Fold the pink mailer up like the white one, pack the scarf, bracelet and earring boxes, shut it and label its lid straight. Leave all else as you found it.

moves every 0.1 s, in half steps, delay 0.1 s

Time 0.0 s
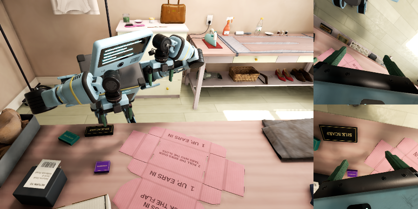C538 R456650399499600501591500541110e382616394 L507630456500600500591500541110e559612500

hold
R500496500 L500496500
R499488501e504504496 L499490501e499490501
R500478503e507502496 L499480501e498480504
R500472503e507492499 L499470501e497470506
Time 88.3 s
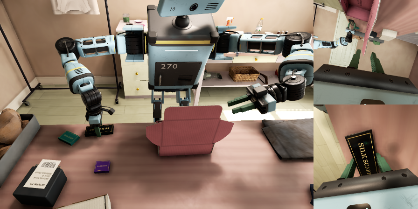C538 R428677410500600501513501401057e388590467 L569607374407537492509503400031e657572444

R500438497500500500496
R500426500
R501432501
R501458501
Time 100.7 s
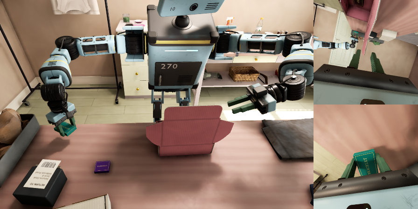C538 R397661396500600500456500410055e388588469 L569607374408538493509504401031e657572444

hold
R500500500
hold
R500496500
R500478500
R504460502
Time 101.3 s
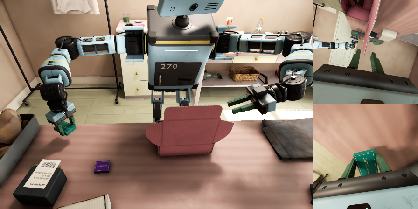C538 R397659396500600500456500410055e387588470 L569607374408538493509504401031e657572444

R528456501500498500500
R558464500500494500500
R581480498500492500500 L500500500
R595492499500490500500
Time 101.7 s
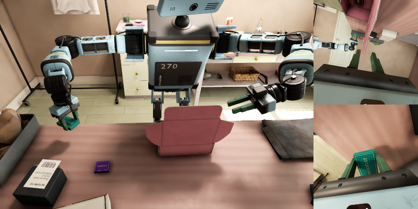C538 R408651396500600500459500409055e388587469 L569607374408538493509504401031e657572444

R600498502500488500500e508486465
R600500502500490500500e513482461
R600498499500490500500e517484454
R602500500501490499500e520486448
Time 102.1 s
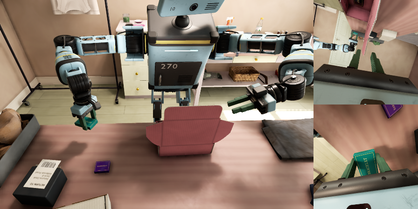C538 R431651396499600500467500406055e391584460 L569607374408538493509504401031e657572444

R602500500501490499500e526486443
R602500500500490500500e532484437
R602498500499490499500
R600498502500488497500
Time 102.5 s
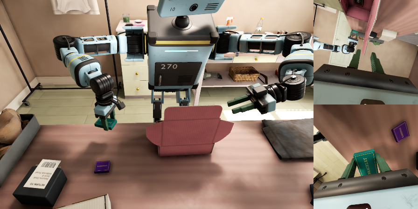C538 R453651396500600500474500403055e398581446 L569607374408538493509504401031e657572444

R602498500501488499500
R600500499500490500500
R602500500500490500500e563486433
R602498500499490499500e568484436
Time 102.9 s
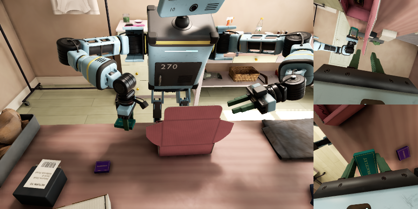C538 R475651396500600500482500402055e410578431 L569607374408538493509504401031e657572444

R602498500499490499500
R600502502500490500500
R600498502500490500500
R600498502500490500500
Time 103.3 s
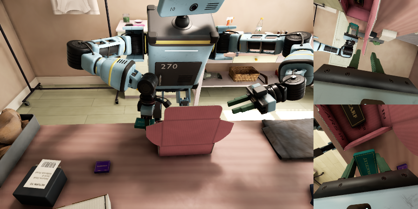C538 R498651396499600500490500400055e427577418 L569607374408538493509504401031e657572444

R599498500501488499500e585496459
R599498500500488497500e587498464
R602498500499490499500e592502469
R600500502500490500500e594502475
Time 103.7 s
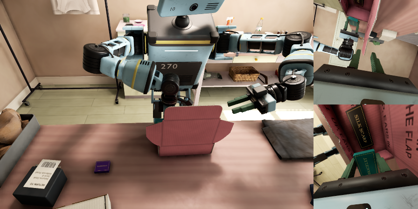C538 R520650396500600500498500400055e447577410 L569607374408538493509504401031e657572444

R600500502500490500500
R598502502499490499500
R585514500499490499500
R568532499499492499500
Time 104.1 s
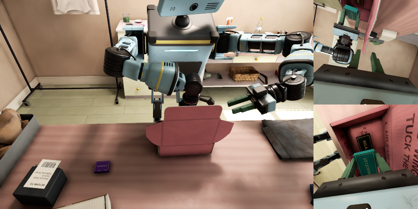C538 R540652396500600500506500400055e467579407 L569607374408538493509504401031e657572444

R538562500
R516580499
R501574499500500500500
R500554500
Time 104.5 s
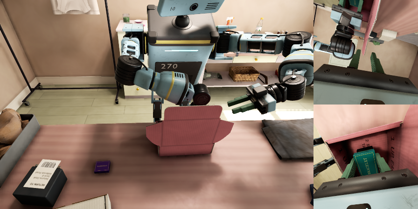C538 R546667396500600500508500400055e473589406 L569607374408538493509504401031e657572444

R500534500
R499518501
R497506500
R499502499
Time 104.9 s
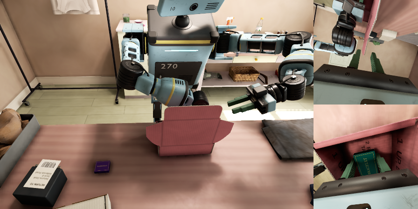C538 R546672396500600500508500400055e474591406 L569607374408538493509504401031e657572444

hold
hold
R500498500500500500511
hold
R500500500
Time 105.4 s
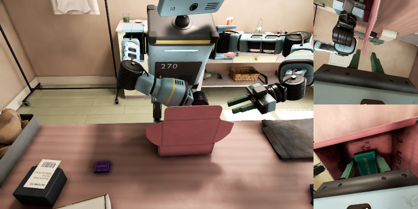C538 R546672396500600500508500400066e474591406 L569607374408538493509504401031e657572444

hold
R500498500
R500478500
R500454500e496466498
R499430501
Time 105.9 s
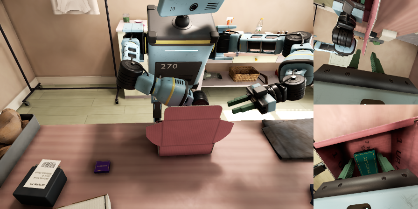C538 R546668396500600500508500400066e473588406 L569607374408538493509504401031e657572444

R493416501500500500503
R472430499
R445454497
R420480493
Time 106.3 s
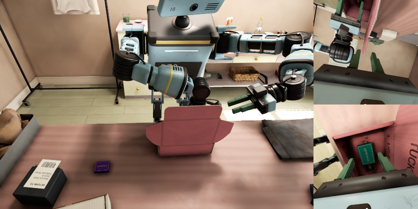C538 R542653396500600500508500400069e466579407 L569607374408537493509504401031e657572444

R405492493
R401498494
R400498496501500501503e412486523
R398498494e411490528
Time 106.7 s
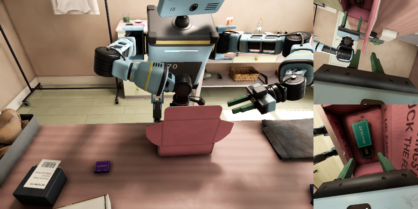C538 R521651395501600500508500400069e445577410 L569607374408538493509504401031e657572444

R400498493499500501500e411494534
R400500493
R400498493
R398500494
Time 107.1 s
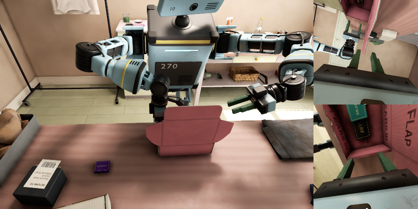C538 R499650393500600500508500400072e426577419 L569607374408538493509504401031e657572444

R400498493501500501503
R403498490
R404500486e443500551
R412504476
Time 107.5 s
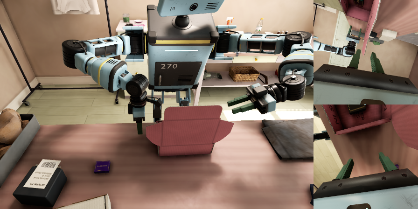C538 R477650392500600500508500400075e411578430 L569607374408538493509504401031e657571444

R421506462
R429512448
R437512433
R444516423
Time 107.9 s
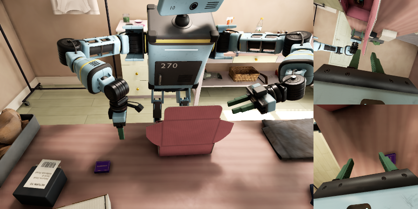C538 R460652382500600501508501400075e407581434 L569607374408538493509504401031e657571444

R450518418499502501500
R453518415
R454516417
R462514434e531506471
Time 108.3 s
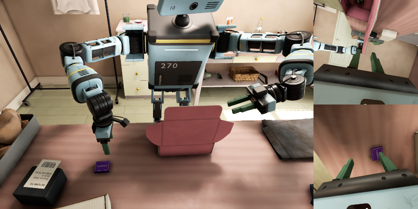C538 R449656364500600501507501400075e413584428 L569607374408538493509504401031e657571444

R476510454
R488504473
hold
R499502499
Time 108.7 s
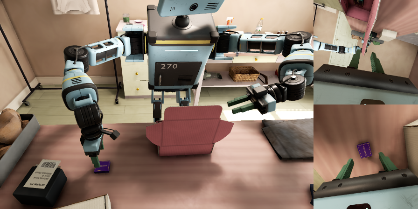C538 R444658356500600500507500400075e416585425 L569607374408538493509503401031e657572444

hold
hold
hold
R498534504500498500497
R497566508
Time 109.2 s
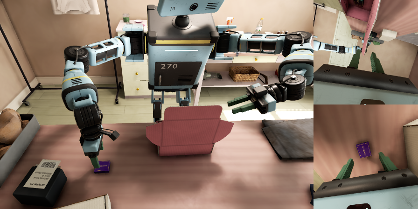C538 R444661356500600500508500400074e416586425 L569607374408538493509504401031e657572444

R497574508500498500496
R498562504
R500552503500498500496
R500540500
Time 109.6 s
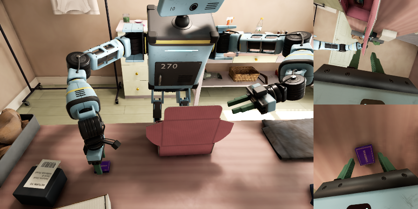C538 R443675357500600501509501400066e417593424 L569607374408538493509504401031e657572444

R500522500
hold
R500502500500500500496
hold
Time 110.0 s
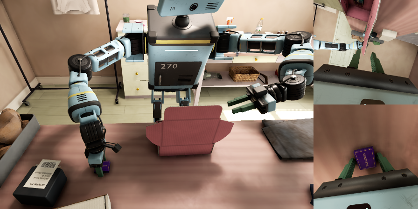C538 R443677357500600501509501400062e418594423 L569607374408538493509504401031e657572444

R500502497497500500496
hold
R500502497500500500496
hold
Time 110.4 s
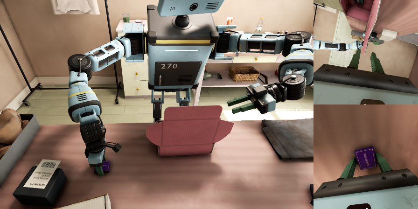C538 R443677358500600501509501400056e418594423 L569607374408538493509504401031e657572444

R500502497497500500496
hold
R500502497499500499496
R500502497500500500500
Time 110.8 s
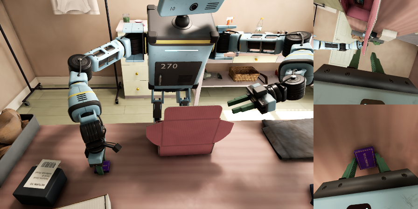C538 R443677357500600501509500400050e418594424 L569607374408538493509504401031e657572444

R501502499499500501496
hold
R500496500500502500496
R500470500
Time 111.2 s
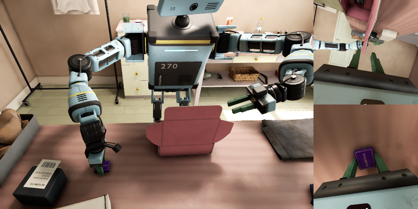C538 R443677357500600500509500400049e418594424 L569607374408538493509504401031e657572444

R500438500
R500426500
R499432501e491466505
R500458500e496474504
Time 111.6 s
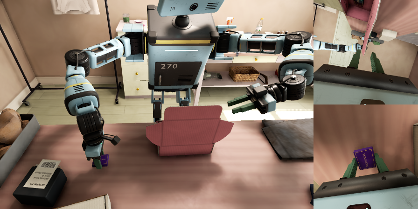C538 R443663357500600500509500400049e415587425 L569607374408538493509504401031e657572444

R500482500
R500496500
hold
hold
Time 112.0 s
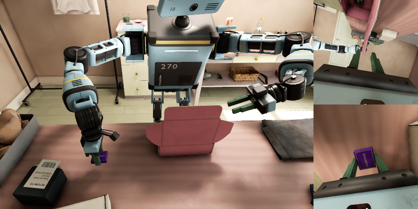C538 R443661357500600501509501400049e415586425 L569607374408538493509504401031e657572444

R500478500
R503456506
R515454527
R531464550
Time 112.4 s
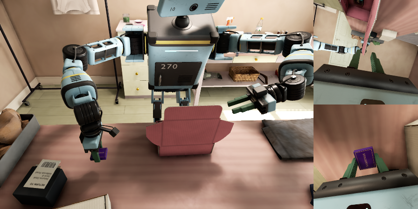C538 R445654360500600500509500400049e413582427 L569607374408538493509504401031e657572444

R543478569
R551490581
R555496585
R560496584e484492518
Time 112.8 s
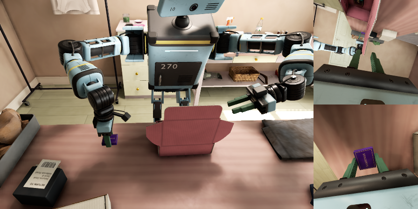C538 R455650376499600500509500400049e407580434 L569607374408538493509504401031e657572444

R566498573501502499500e498486504
R573498563
R582498544
R588506532
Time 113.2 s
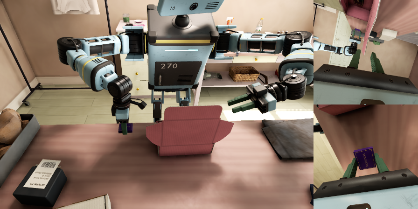C538 R471650390500600500508500400049e409578432 L569607374408538493509504401031e657572444

R596500517
R603500510e567490445
R605500506e580488444
R606500505
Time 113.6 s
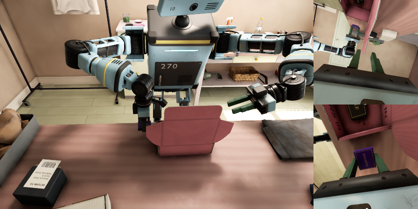C538 R493650393499600500508501400049e424577420 L569607374408538493509504401031e657572444

R606498505
R599504506
R589514504
R572532504e563514476
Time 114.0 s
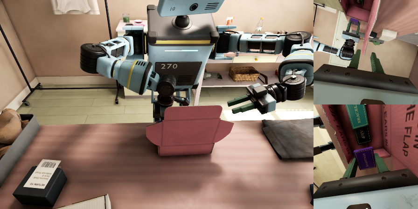C538 R514651394499600500508501400049e443578411 L569607374408538493509504401031e657572444

R545560501e547528483
R518580499499500499500e522542491
R503576500e511542495
R500556500
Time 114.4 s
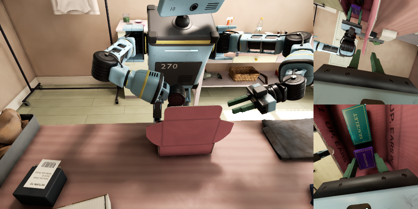C538 R521666394500600500508500400049e450585408 L569607374408538493509504401031e657572444

R500536500
R500518500
R499508499
hold
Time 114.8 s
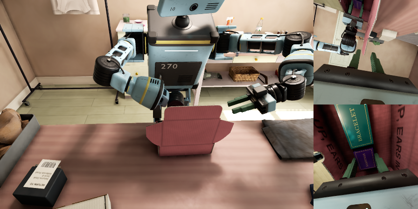C538 R521672394500600500508500400049e451589408 L569607374408538493509504401031e657572444

hold
hold
R501500501500500500511
hold
hold
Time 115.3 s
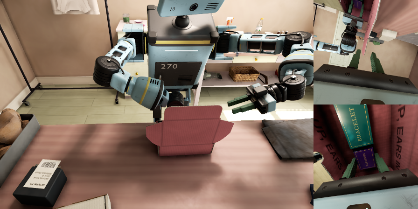C538 R521672394500600500508500400060e451589408 L569607374408538493509504401031e657572444

hold
R500488500
R500468500
R497442500
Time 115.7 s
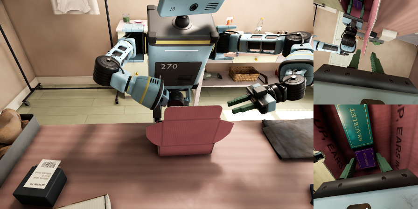C538 R521668394500600500508500400060e450587408 L569607374408538493509504401031e657572444

R496420501
R487422507497500494483
R468448516492500486500
R445478527485502478460e404486538
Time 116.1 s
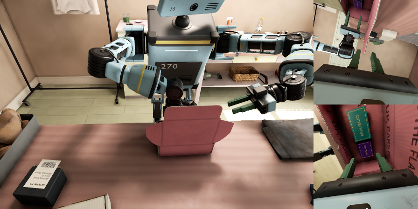C538 R517654396505600497508496400045e441579411 L569607374408537493509504401031e657572444

R430500533481504471469
R431508535481502471469
R447508528485502478500
R471504516490502487500
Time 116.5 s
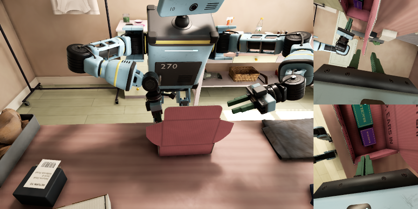C538 R503654403524595483503481402000e417582424 L569607374408538493509504401031e657572444

R487502507497500494500
R496502501
hold
hold
hold
